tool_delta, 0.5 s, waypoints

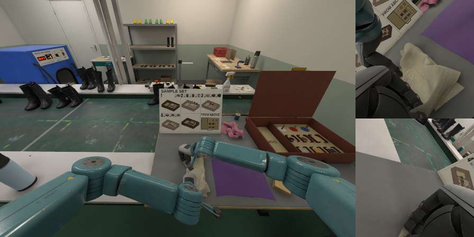R 37 565 372, 1 100 -1, -62 1 79, 10, tips 15 32 125, 21 57 126, 4 56 125. L 51 555 216, 0 100 0, -9 0 -100, 0, tips 15 -41 123, 21 -55 125, 4 -56 124. Base. Head 0 37. Camera 581, 0 60 80, 100 0 0

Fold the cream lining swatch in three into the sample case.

R501528502500500500490t501511498i499499500m500501500 L474502493500500500499t501491497i500507498m500501500 B500500500 E500500
